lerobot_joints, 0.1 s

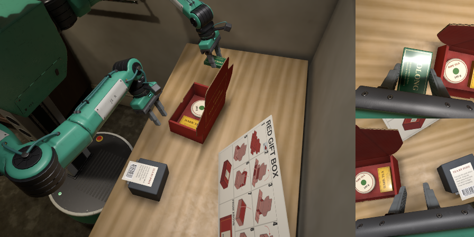R joints 89 8 -95 100 64 -89 97, 562 80 202, 42 -4 -91, -5 -100 2, 35. L joints 104 69 -119 96 84 -56 26, 635 481 159, 34 -2 -94, -5 -100 0, 57. Torso joints 650. Base. Camera 891 -355 905, -31 52 -80, 91 41 -8
{"right_j1.pos": 89.5, "right_j2.pos": 7.5, "right_j3.pos": -95.0, "right_j4.pos": 100.4, "right_j5.pos": 63.5, "right_j6.pos": -89.1, "right_j7.pos": 97.1, "right_grip.pos": 32, "left_j1.pos": 103.7, "left_j2.pos": 68.6, "left_j3.pos": -118.5, "left_j4.pos": 95.6, "left_j5.pos": 84.4, "left_j6.pos": -55.6, "left_j7.pos": 26.3, "left_grip.pos": 52, "t1.pos": 650.5, "forward.pos": 0.0, "left.pos": 0.0, "turn_left.pos": 0.0}

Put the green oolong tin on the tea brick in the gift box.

{"right_j1.pos": 89.4, "right_j2.pos": 11.3, "right_j3.pos": -94.7, "right_j4.pos": 101.2, "right_j5.pos": 63.2, "right_j6.pos": -81.9, "right_j7.pos": 82.4, "right_grip.pos": 32, "left_j1.pos": 102.2, "left_j2.pos": 65.4, "left_j3.pos": -117.7, "left_j4.pos": 99.9, "left_j5.pos": 80.2, "left_j6.pos": -56.0, "left_j7.pos": 35.3, "left_grip.pos": 43, "t1.pos": 650.5, "forward.pos": 0.0, "left.pos": -0.1, "turn_left.pos": 0.0}
